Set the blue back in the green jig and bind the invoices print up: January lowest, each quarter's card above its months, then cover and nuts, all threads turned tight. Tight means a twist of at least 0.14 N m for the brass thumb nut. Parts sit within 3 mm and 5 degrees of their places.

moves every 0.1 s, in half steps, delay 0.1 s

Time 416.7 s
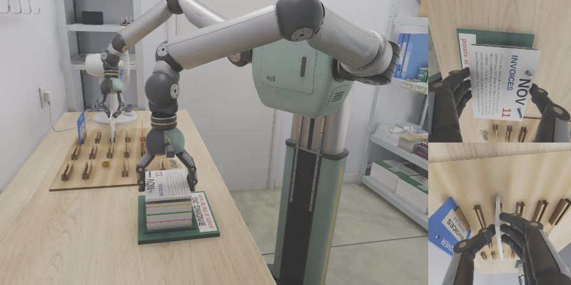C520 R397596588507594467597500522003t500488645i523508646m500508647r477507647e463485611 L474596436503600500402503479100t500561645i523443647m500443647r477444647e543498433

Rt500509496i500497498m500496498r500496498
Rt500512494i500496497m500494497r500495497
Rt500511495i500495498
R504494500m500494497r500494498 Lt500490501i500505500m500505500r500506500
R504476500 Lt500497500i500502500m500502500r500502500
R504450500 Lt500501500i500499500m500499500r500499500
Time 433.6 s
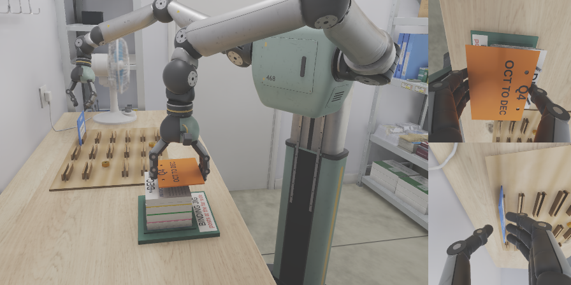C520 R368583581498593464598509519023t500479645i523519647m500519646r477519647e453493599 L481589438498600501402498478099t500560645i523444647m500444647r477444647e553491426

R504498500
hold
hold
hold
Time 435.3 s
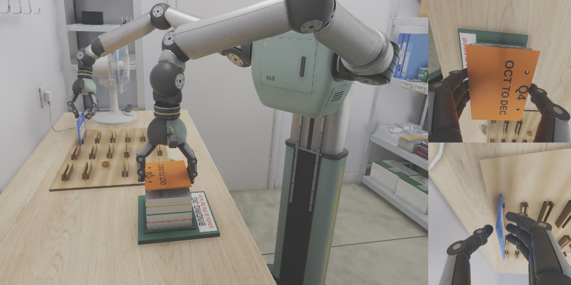C520 R368596581498593464598509519023t500479645i523519647m500519646r477519647e450500599 L474590436497600500402497478099t500560645i523444647m500444647r477444647e548494430

L504508502
hold
L502500500
R504496500
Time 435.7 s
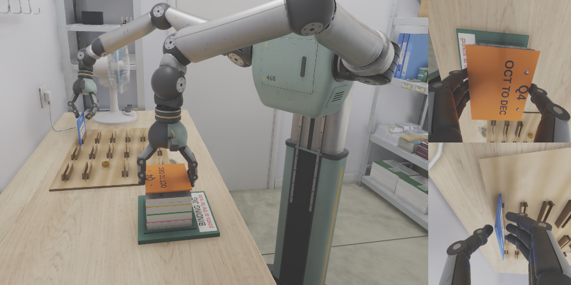C520 R368596581498593464598509519023t500479645i523519647m500519646r477519647e450500599 L474592436497600499402497478099t500560645i523444647m500444647r477444647e548495430

hold
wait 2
Rt500503500i500497500m500497500r500496500 L504500500
Rt500505500i500495500m500496500r500495500
Rm500496500r500495500 L504500500
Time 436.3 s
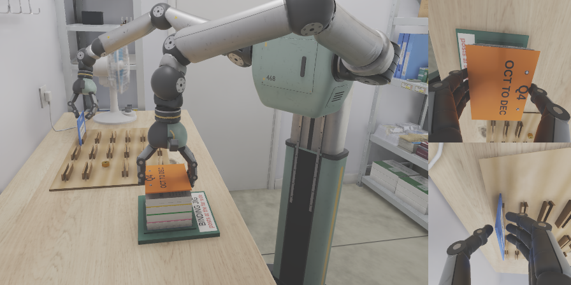C520 R368596581498593464598509519021t500480645i523518647m500518646r477518647e450500599 L474592436497600499402497478099t500560645i523444647m500444647r477444647e548495430

Rt500505500i500495500m500496500r500495500
Rt500505500i500495500m500496500r500495500
Rt500505500i500495500m500496500r500495500
Rt500505500i500495500m500496500r500495500
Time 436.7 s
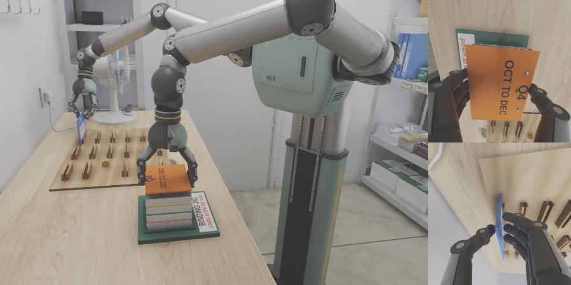C520 R368596581498593465598509519010t500486645i523512647m500513646r477512647e450500599 L474592436497600499402497478099t500560645i523444647m500444647r477444647e548495430

Rt500505500i500495500m500496500r500495500
Rt500505500i500495500m500496500r500494500
Rt500499500i500495500m500496500r500499500
Ri500499499m500495500
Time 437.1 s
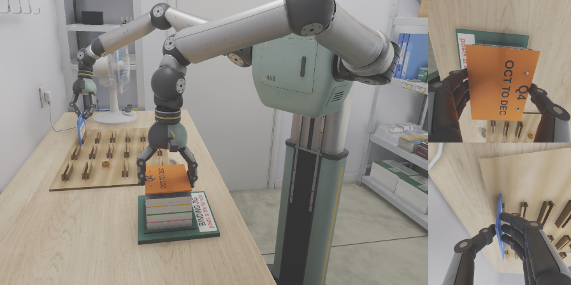C520 R368596581498593464598509519003t500489645i523508647m500509646r477508648e450500599 L474592436497600499402497478099t500560645i523444647m500444647r477444647e548495430

Rt500502499i500498499m500498500r500497499
R504494500t500507497i500497498m500499499r500495498 Lt500491501i500506500m500504500r500505500
R504476500t500511496i500495499m500498499r500493498 Lt500497500i500502500m500501500r500502500
R504450500t500513495i500494498m500496498r500493497 Lt500501500i500499500m500499500r500499500
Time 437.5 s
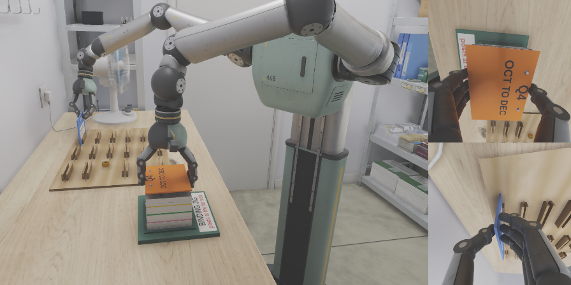C520 R368595581498593465598509519001t500488645i523507647m500507646r477507647e451499599 L474592436497600499402497478099t500560645i523444646m500444647r477444647e548495430

R506412497
R510384499 L504496502t500501500i500499500m500499500r500499500
R522380500i500494497 L503482510500502504500i500499500m500499500r500499500
R534398500r500492496 L498462522499504510500t500503500i500497500m500497500r500497500
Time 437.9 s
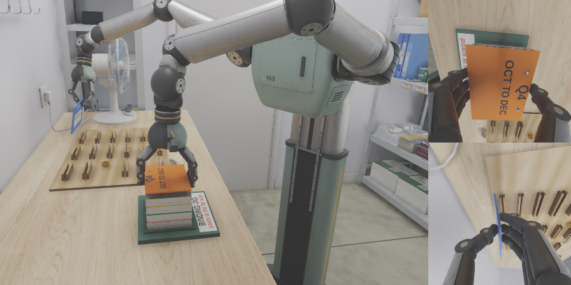C520 R369576581497593465598510519000t500490645i523507647m500507646r477507647e456486599 L474592436497600499402496478102t500562645i523442646m500442647r477442647e548494429

R541432488499500494500 L489440551494508523500t500506500i500492500m500493500r500493500
R547466469499500486500 L482426580492514535500t500508500i500490500m500490500r500490500
R560486441498502478500 L476426599492518543500t500509500i500490500m500490500r500491500
R574490416495504472500 L473434607491518547500t500506500r500493500e521464506
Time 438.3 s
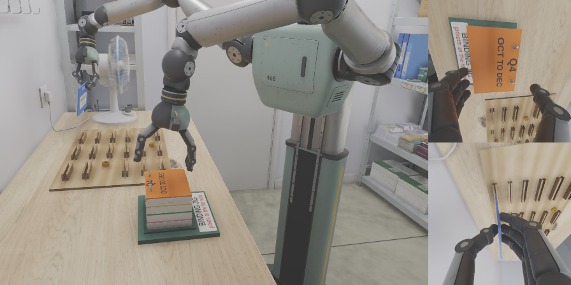C520 R378564577504593464598503518000t500490645i523507647m500507646r477507647e462477598 L470579450476597495404476487117t500568645i523434646m500434647r477434647e555486428

R580488403495504468500 L473440607491518549500e508468515
R586488396494504466500 L470438614491520551500e498474522
R586490400494504466500 L465444610491520549500e485484530
R586490400494504466500 L461454605491520547500e472492539
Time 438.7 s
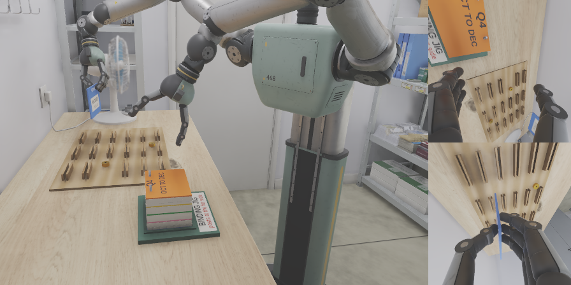C520 R396562556524589461597481515000t500490645i523507647m500507646r477507647e463474596 L461565473442581494418442503126t500573645i523429646m500429647r477429647e555480433

R584490401494504466500 L459464589492516541500e468500540
R584492401494504466500 L465478566495512531500e471508531
R584490401494504466500 L478490537498508518500
R586488398494504466500 L491496513
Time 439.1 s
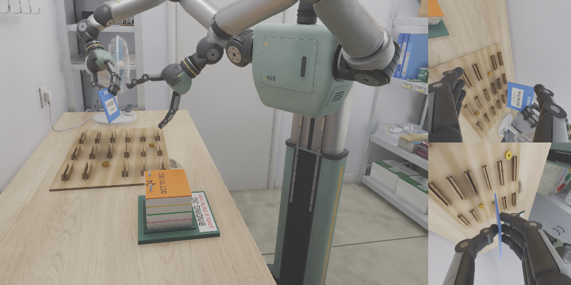C520 R415561535544579457590457513000t500490645i523508647m500507646r477507647e461476596 L452558491423563497437424515126t500573645i523429646m500429647r477429647e549480440

R586490398494506466500
R583490405493506469500 L504498500500500502500
R570492420493504473500
R554494440496504478500
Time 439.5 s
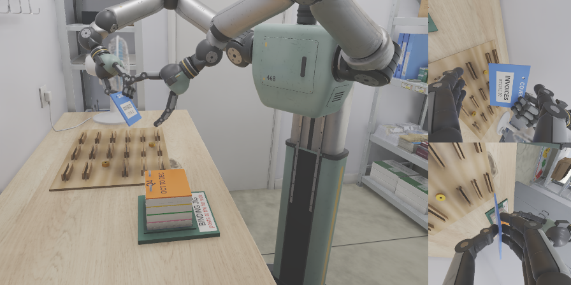C520 R433559513560566454577438512000t500490645i523508647m500507646r477507647e456485597 L451558491421561498439422516126t500573645i523429646m500429647r477429647e549480440

R530496465497502488500
R513496487t500510496i500493497m500495497
R506496497498502498500
R504498500
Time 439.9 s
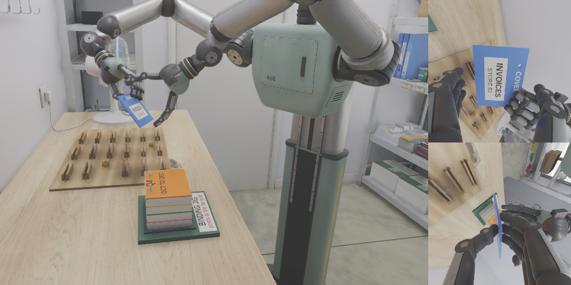C520 R439558507564560453572432512000t500490645i523508647m500507646r477506647e455488598 L451558492421561498439422516126t500573645i523429646m500429647r477429647e549480440

hold
hold
hold
hold
hold
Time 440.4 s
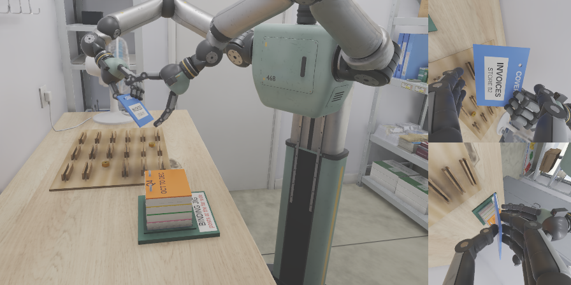C520 R439558507564560452572432512000t500490645i523508647m500507646r477506647e455489598 L451558491421561498439422516126t500573645i523429646m500429647r477429647e549480440

hold
R502498502
hold
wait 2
L496504500t500495500i500504500m500503500r500503500
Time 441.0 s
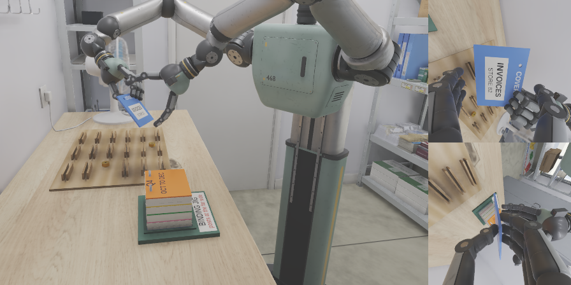C520 R439558507564560452572432512000t500490645i523508647m500507646r477506647e455489598 L451558492421561498439422516126t500573645i523429646m500429647r477429647e549480440

L488512499t500494500i500506500m500505500r500505500
L478520498
L472522499t500496500i500505500m500504500r500504500
L480516500t500497500i500505500m500504500r500504500
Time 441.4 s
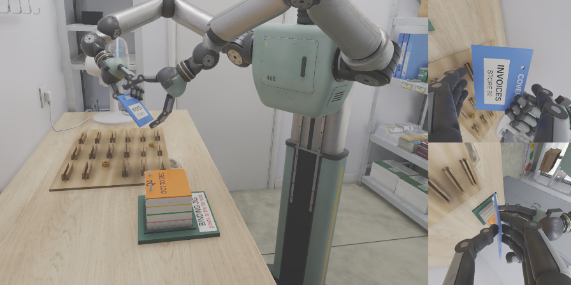C520 R439558507564560452572432512000t500490645i523508647m500507646r477506647e455489598 L447562491421562498439422516116t500567645i523435647m500434647r477434647e545484441

L494506499i500505500m500504500r500504500
R506496501 Lt500497500i500505500m500504500r500504500
Lt500497500i500505500m500504500r500504500
Lt500497500i500505500m500504500r500504500
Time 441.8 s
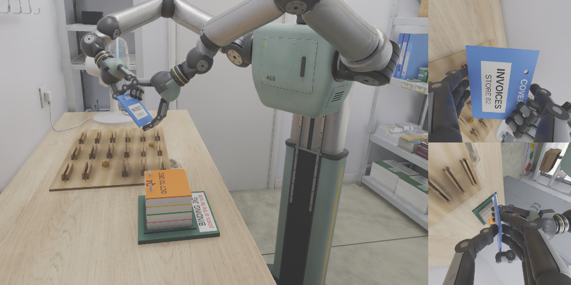C520 R439558507564560452572432512000t500490645i523508647m500507646r477506647e455488598 L445563491421561498439422516108t500564645i523441646m500439647r477439647e545485441

Lt500497500i500505500m500504500r500504500
Lt500496500i500500501m500504500r500504500
Lt500501500m500504500r500504500
Lt500499500i500501500m500499500r500499500
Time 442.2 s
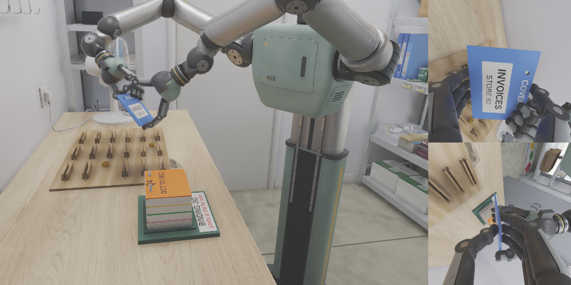C520 R439558507564560452572432512000t500490645i523508647m500507646r477506647e455489598 L445564491421562498439422516102t500563645i523442647m500443647r477443647e545485441

Lt500495501i500504500m500501500r500501500
Rt500507497i500494498m500496499r500494498 Lt500489501i500506500m500503500r500503500
Rt500502499i500498499m500499499r500498499 Lt500487502i500507501m500506501r500506501
R502496500t500499500i500501500m500501500r500501500 Li500507501r500506501
Lt500488501i500509501m500507501r500508501
Rt500499500i500501500m500501500r500501500
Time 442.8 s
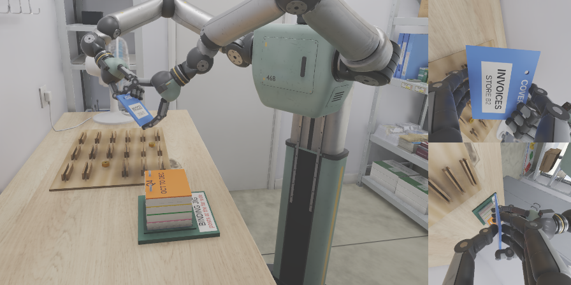C520 R439558507564560452572432512003t500488645i523509647m500509646r477508647e455488598 L445563491421561498439422516099t500561645i523444647m500444647r477444647e545485441

Rt500499500i500501500m500501500r500501500
R502496502t500497500i500503500m500503500r500503500 Lr500506500
R497490508t500493499i500507499m500507500r500508499
R489482513t500491499i500509499m500510500r500511499 L506500499500498498500
R482474520t500493500r500509500 L513504487501496494500
R480470524500496504500m500505500 L523508467503494486500
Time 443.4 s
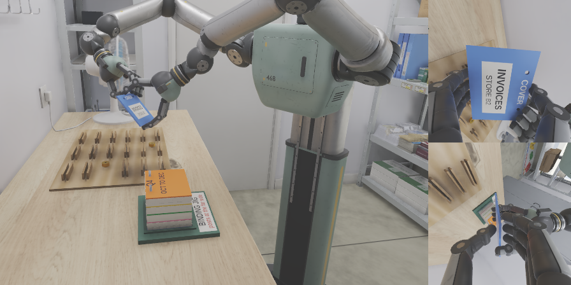C520 R436556509564560452572432512016t500482644i523516646m500516646r477516646e456487598 L445564491422563497438423515099t500561645i523444647m500444647r477444646e545485441

R489478531496484517500 L542518439505490471500
R502492542493468533500 L559528413508486461500e530494463
R516524559489446551500 L568532400509482455500
R524552576487428566500 L568534398511482453500
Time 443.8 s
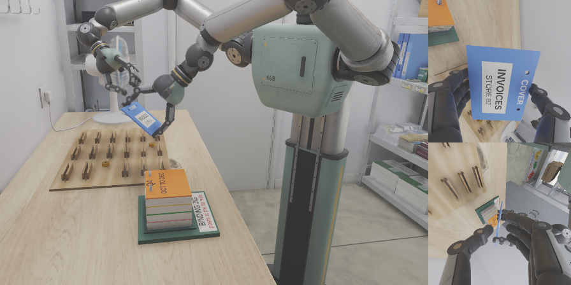C520 R434553518561569460580446527022t500480645i523519646m500519646r477519647e462474594 L455570476439579495421439506099t500561645i523444647m500444647r477444646e551484433

R523572582491420565500 L564534405509482455500
R520580578494422559500e541438435 L559532413508484457500
R520586574497420553500e521472472 L554532416508486457500
R523596582502412554500e508492499 L555536412510484457500
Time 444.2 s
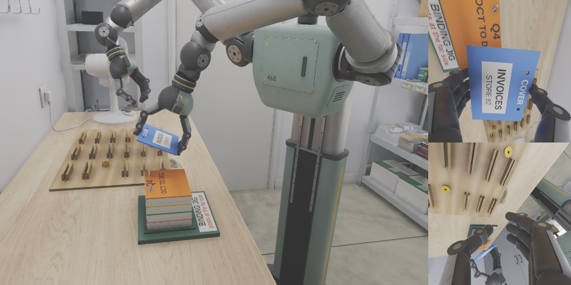C520 R437570535540590483566485574022t500480645i523519646m500519646r477519647e472460584 L469577456468595495406468491099t500561645i523444647m500444647r477444646e555486427

R525600584507408552500e494512521 L555540414508484459500
R526602580513408547500e476536537 L549540430507488467500
R523598570514418541500e460556544 L535534452503492476500
R515578547513446525500e454564539 L518518476501496488500
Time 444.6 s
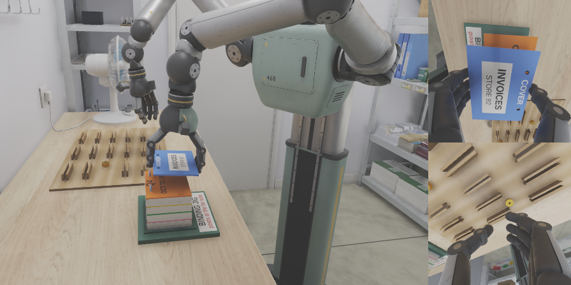C520 R441593553509599505507494600022t500480645i523519646m500519646r477519647e468467592 L480586440495600501402496480099t500561645i523444647m500444647r477444646e553491426

R511558525507470513500e458558524 L507506493
R507530507e477532508
R504506500e490512499
R504498500502500502500e496504496 L504498498
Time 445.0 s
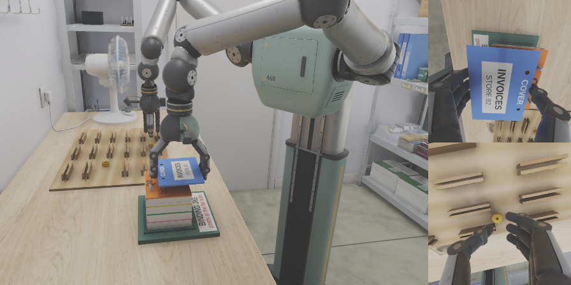C520 R442604558499600510488490599022t500480645i523519646m500519646r477519647e463474596 L481588438499600501402499479099t500561645i523444647m500444647r477444646e553491426

Re495502494
hold
hold
hold
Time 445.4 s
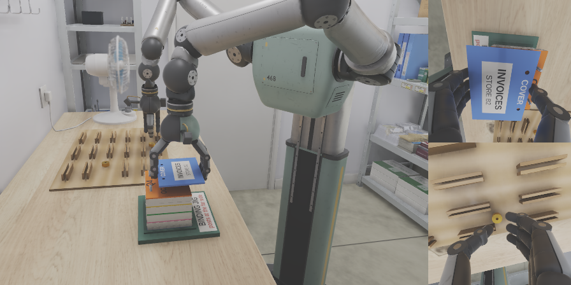C520 R442603558499599511488489599022t500480645i523519646m500519646r477519647e462474595 L481588438499600501402499479099t500561645i523444647m500444647r477444646e553491426

hold
Rt500494502i500509503m500505502r500509502
Rt500478505i500527506m500521505r500527505
Rt500459504i500564495m500536504r500563495
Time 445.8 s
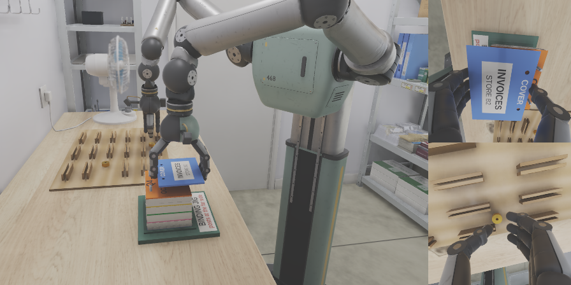C520 R442603558499599511488489599033t500474647i523528650m500525648r477528649e462474595 L481588438499600501402499479099t500561645i523444647m500444647r477444646e553491426

Rt500453499i500569484m500547499r500569484
Ri500555479m500537496r500555479
Rr500529483
R504498500t500487496i500513490r500513490
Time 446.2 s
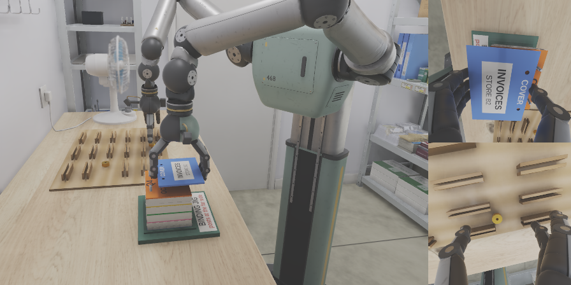C520 R442603558499599511488489599122t500431647i523597634m500571648r477597634e462474595 L481588438499600501402499479099t500561645i523444647m500444647r477444646e553491426

Rt500492497
Rt500495498
Rt500500499m500499499
Rt500505500m500495500 L496500498
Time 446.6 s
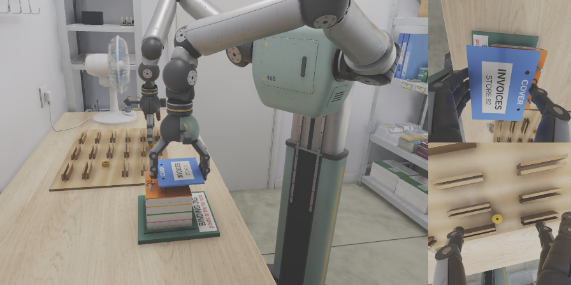C520 R442603558499599511488489599126t500425645i523602629m500573647r477602629e462474595 L481588438499600501402499479099t500561645i523444647m500444647r477444646e553491426

Rt500508500m500492500 L488500497
Rt500510500m500490500 L475502495498498502500
Rt500511500m500490500 L469504493
Rt500509500m500490500 L477502494
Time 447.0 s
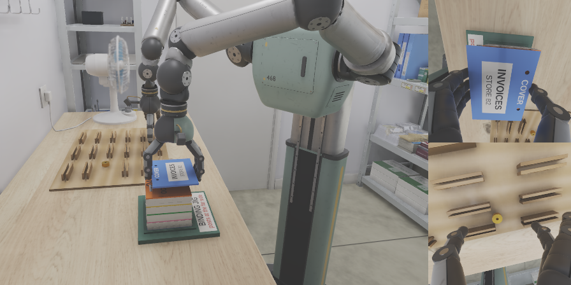C520 R442603558499599511488489599109t500436645i523602629m500562647r477602629e462474595 L476589437498600500403498478099t500561645i523444647m500444647r477444646e549493429

Rt500507500m500490500 L489502495
Rt500506499m500490499 L498504498
Rt500506499m500490499 L502506500
Rt500507500m500490500 L504508500
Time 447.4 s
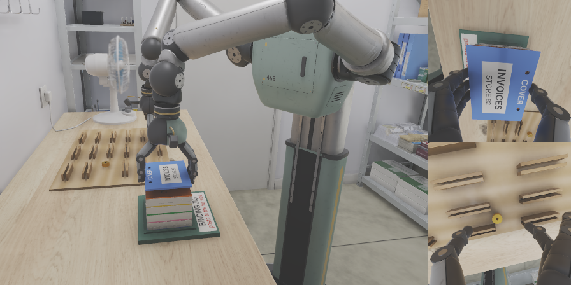C520 R442603558499599511488489599089t500444645i523602629m500550646r477602629e462474595 L474590436498600500403498478099t500561645i523444647m500444647r477444646e547494431

Rt500508500m500489500 L504508500
Rt500508500m500488500
Rt500509500m500488500
Rt500509500m500488500
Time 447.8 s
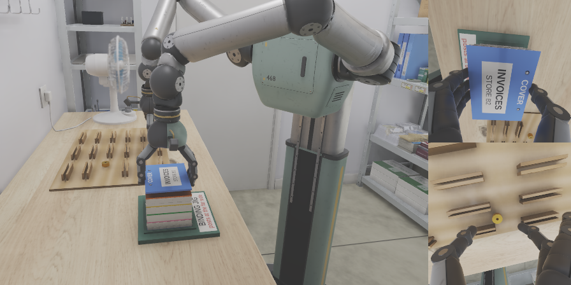C520 R442604558499599511488489599068t500451645i523602629m500537647r477602629e462474595 L474592436498600500403498478099t500561645i523444647m500444647r477444646e547495430

Rt500509500m500489500
Rt500508500m500495500
Rt500509500m500496500
Rt500510500 Lr500507501
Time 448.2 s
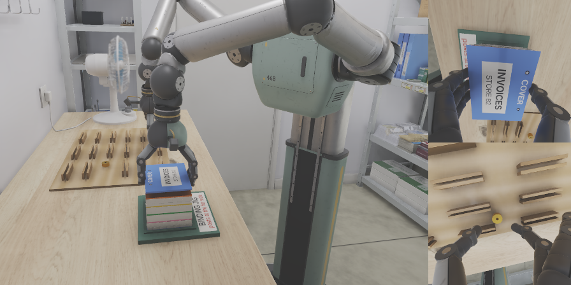C520 R442603558499599511488489599050t500461645i523602629m500528647r477602629e462474595 L474592436498600500403498478099t500561645i523444647m500444647r477444646e547495430

Rt500511500
Rt500502499i500499501m500494499r500499501
Rt500505499i500495504m500490498r500498502
Rt500502500i500501500m500501500r500501500
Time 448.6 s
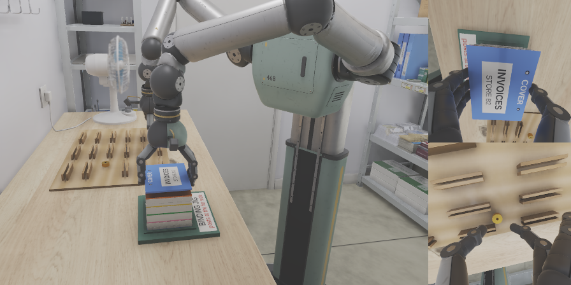C520 R442604558499599511488489599037t500468645i523601630m500523646r477602630e462474595 L474592436498600500403498478099t500561645i523444647m500444647r477444646e547495430

Ri500501499m500501500r500501500 L504500500
Rt500503500m500505501r500501499
hold
Rt500502500
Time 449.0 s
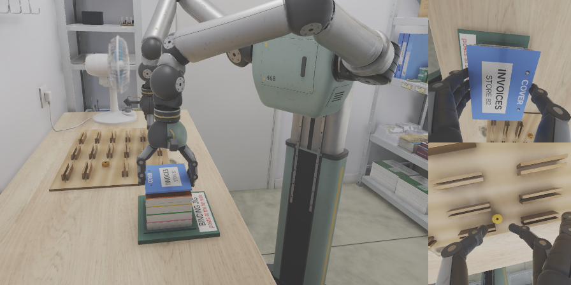C520 R442604558499599511488489599037t500471645i523602629m500525646r477601631e462474595 L474592436498600500403498478099t500561645i523444647m500444647r477444646e547495430

Rr500503497
Rm500501500
Rr500504496 Lt500493501i500504500m500503500r500504501
R502500500 Lt500499500i500501500m500501500r500501500
R502508500r500504496 Lt500501500i500499500m500499500r500499500
R502522500r500504496
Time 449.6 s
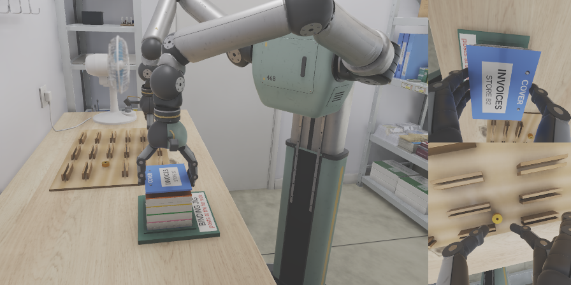C520 R442604558499599511488489599037t500472645i523602629m500526646r477599632e462475595 L474592436498600500403498478101t500562645i523444647m500444647r477443647e547495430

R502536502 L502492502t500501500i500499500m500499500r500499500
R504542502 L502476502i500499500m500498500r500498500
R504538502 L502454500t500504500i500495500m500495500r500495500
R504522500 L504428500t500506500i500492500m500492500r500491500
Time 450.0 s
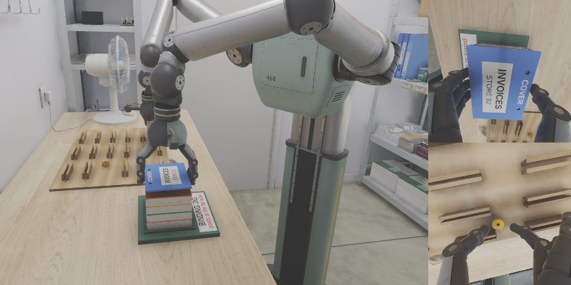C520 R442612558499599511488489599037t500472645i523602629m500526646r477599632e457481593 L474588436498600500403498478104t500563645i523442647m500442647r477442647e548492431

R504508500 L506430499t500509500i500489500m500490500r500491500
L504454500t500505501i500491500m500491500r500491500
L504482500t500504501i500494500
Lt500502500
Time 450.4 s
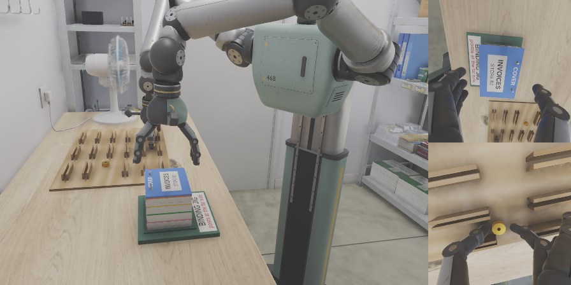C520 R442614558499599511488489599037t500472645i523602629m500526646r477599632e456482592 L474577436498600500403498478123t500571645i523431647m500430647r477430647e549487433

Lt500501500
R502498500
hold
Rt500501500i500502499m500494502r500505496
Rt500510500m500489498
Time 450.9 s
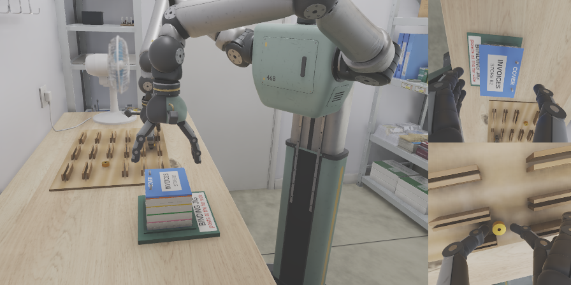C520 R442614558499599511488489599037t500472645i523602629m500526646r477599632e456482592 L474577436498600500403498478126t500573645i523429647m500429647r477429647e549487433

Rm500488497
Ri500501499m500487496
Rt500505500i500503497m500489497
Rt500508499m500489496
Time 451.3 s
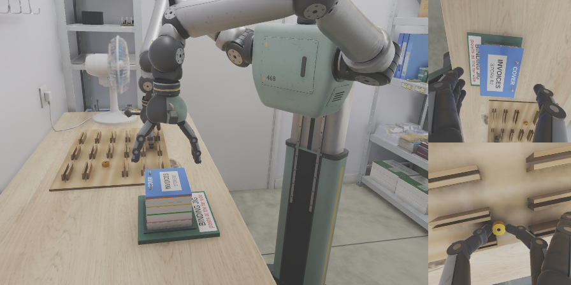C520 R442614558499599511488489599020t500479645i523603629m500516645r477604628e456482592 L474577436498600500403498478126t500573645i523429647m500429647r477429647e549487433

Rt500511498i500502498m500489496
Rt500514497
Rt500516495
Rt500517494
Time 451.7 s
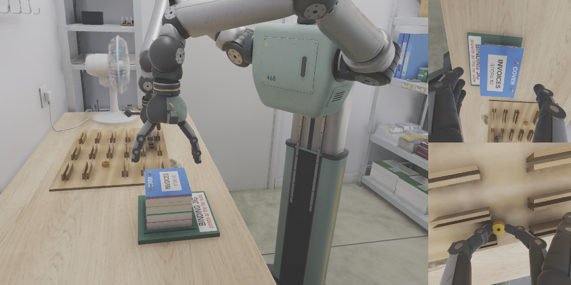C520 R442614558499599511488489599019t500481646i523604628m500517646r477604628e456482592 L474577436498600500403498478126t500573645i523429647m500429647r477429647e549487433

Rt500517493
hold
hold
R504476500
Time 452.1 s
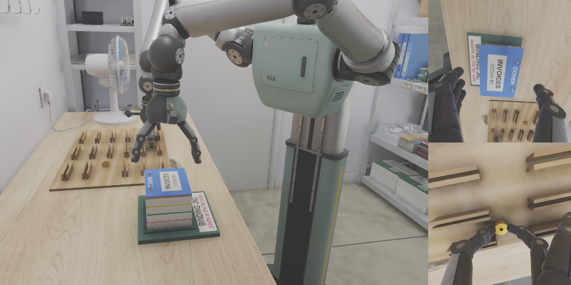C520 R442614558499599511488489599018t500485645i523604628m500521647r477604628e456482592 L474577436498600500403498478126t500573645i523429647m500429647r477429647e549487433

R502452500
R502420498
R502396498500496500500e550454539
R495384488500480500500e554456537
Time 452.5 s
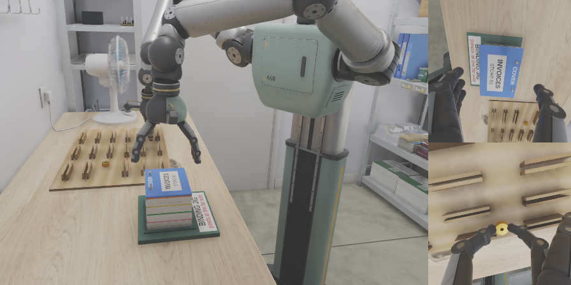C520 R442602558498599511488489599018t500486644i523604628m500521647r477604628e465473599 L474577436498600500403498478126t500573645i523429647m500429647r477429647e549487433

R486388479500460500500e541470524
R474414466502440500500e517486506
R465446457502424500500e493500491
R463482458502420498500
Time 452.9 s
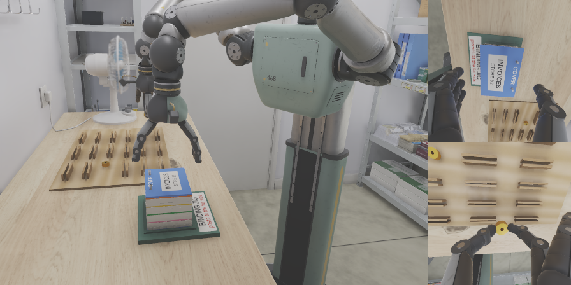C520 R437581553494599509455489588018t500486644i523604628m500521647r477604628e470469602 L474577436498600500403498478126t500573645i523429647m500429647r477429647e549487433

R468500459500426500500
R479506472498446500500
R490506485498468500500
R497502494500486502500
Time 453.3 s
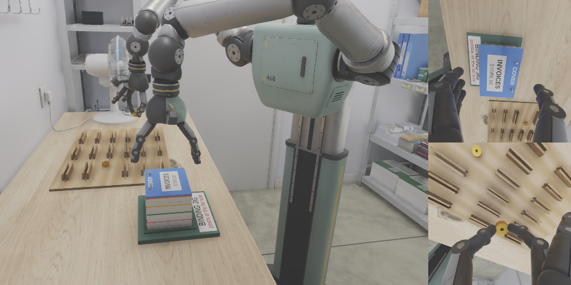C520 R431581545492599506419490558018t500486644i523604628m500521647r477604628e468469597 L474577436498600500403498478126t500573645i523429647m500429647r477429647e549487433

hold
hold
hold
B501502504
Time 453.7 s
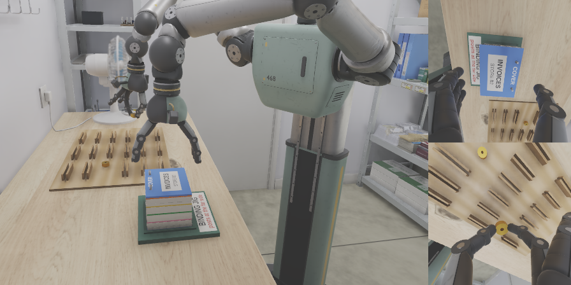C520 R430582545491599506417489555018t500486644i523604628m500521647r477604628e467469596 L474577436498600500403498478126t500573645i523429647m500429647r477429647e549487433

B504506514
B508513527
B511521541
B514527554
